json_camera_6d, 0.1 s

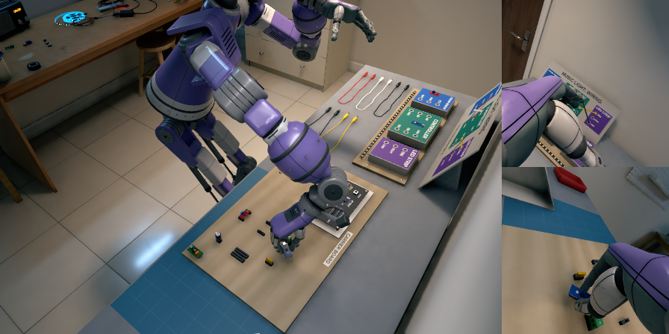R 90 209 957, 1 73 68, -98 15 -15, 5, tips 14 31 125, 16 59 126, 6 44 69, -10 40 61. L 304 -390 1105, 13 95 -29, -99 12 -7, 96, tips 15 12 123, 21 -106 124, 4 -106 125, -13 -107 122. Base. Camera 864, -4 -72 -70
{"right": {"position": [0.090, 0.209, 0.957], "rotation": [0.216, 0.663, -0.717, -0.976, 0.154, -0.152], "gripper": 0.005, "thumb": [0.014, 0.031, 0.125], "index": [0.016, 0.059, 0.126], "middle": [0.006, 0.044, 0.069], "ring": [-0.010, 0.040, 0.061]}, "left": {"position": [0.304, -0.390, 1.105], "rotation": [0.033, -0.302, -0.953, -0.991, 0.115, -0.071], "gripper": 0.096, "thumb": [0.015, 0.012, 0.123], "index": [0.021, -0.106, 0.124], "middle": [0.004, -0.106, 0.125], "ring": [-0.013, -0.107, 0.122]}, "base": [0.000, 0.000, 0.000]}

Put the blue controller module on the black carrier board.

{"right": {"position": [0.101, 0.196, 0.958], "rotation": [0.383, 0.590, -0.711, -0.923, 0.281, -0.264], "gripper": 0.000, "thumb": [0.016, 0.043, 0.121], "index": [0.017, 0.049, 0.122], "middle": [0.006, 0.044, 0.067], "ring": [-0.010, 0.041, 0.059]}, "left": {"position": [0.304, -0.390, 1.106], "rotation": [0.033, -0.301, -0.953, -0.991, 0.115, -0.071], "gripper": 0.096, "thumb": [0.015, 0.012, 0.123], "index": [0.021, -0.106, 0.124], "middle": [0.004, -0.106, 0.125], "ring": [-0.013, -0.107, 0.122]}, "base": [0.000, 0.000, 0.000]}
